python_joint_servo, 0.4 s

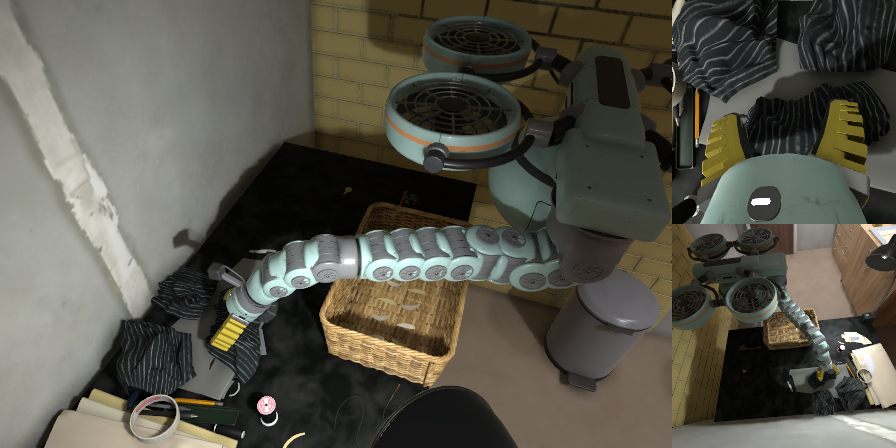R joints 80 32 -8 -1 -2 -18 -168, 491 -594 44, 24 -59 -77, -95 -30 -7, 75. Torso joints 380. Camera 892 -209 818, -67 -25 -70, -35 94 0
arm.servo_j([1.388, 0.563, -0.145, -0.014, -0.035, -0.313, -2.933])
arm.gripper.move(0.075)
torso.move(0.380)

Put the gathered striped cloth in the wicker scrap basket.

arm.servo_j([1.370, 0.554, -0.134, -0.014, -0.040, -0.304, -2.938])
arm.gripper.move(0.074)
